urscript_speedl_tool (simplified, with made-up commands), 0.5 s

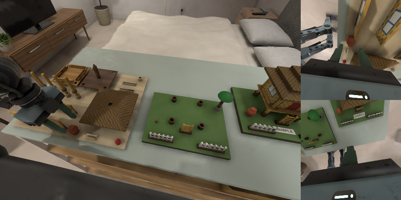R 404 186 148, 1 100 0, 98 -1 -21, 0. L -281 391 216, 29 96 -6, 21 0 98, 48. Base. Head 12 51. Camera 465, 0 78 63, 100 0 0

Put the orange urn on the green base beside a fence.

right: speedl(in_tool([0.000, 0.000, 0.000, 0.00, 0.00, 0.00]), a=5)
right: rq_move(255)
left: speedl(in_tool([0.003, 0.000, 0.009, 0.00, 0.00, 0.00]), a=5)
left: rq_move(144)
set_base([0.000, 0.000, 0.000])
set_head([0.00, 0.00])
